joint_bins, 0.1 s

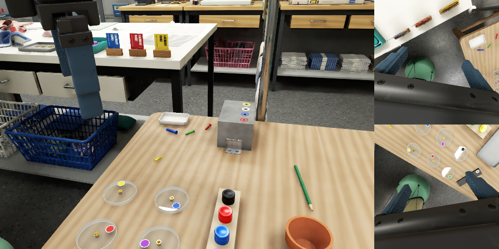R joints 29 111 -33 113 111 -79 17, 514 -682 304, 1 9 -100, -12 -99 -9, 110. L joints 98 13 -85 76 96 -98 63, 865 -96 356, 0 0 -100, 0 -100 0, 110. Torso joints 588. Camera 444 -994 407, 51 71 -49, 81 -59 -3

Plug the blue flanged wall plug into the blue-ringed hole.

133 125 122 125 132 130 134 255 128 128 128 128 128 128 128 255 128
